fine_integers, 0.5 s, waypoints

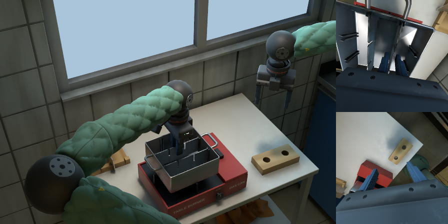R 705 -69 1062, 0 0 -100, -61 -79 0, 80. L 701 257 976, -1 1 -100, 99 14 0, 18. Camera -254 630 1985, 72 -26 -64, -35 -94 -1
70481,-6854,106248,29754,-10065,-27,7961,70060,25735,97592,-20555,-23645,-33,1806

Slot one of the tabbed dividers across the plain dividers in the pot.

70485,-6851,106239,29750,-10070,-24,7961,73161,28711,104368,-23436,-20830,-29,2206
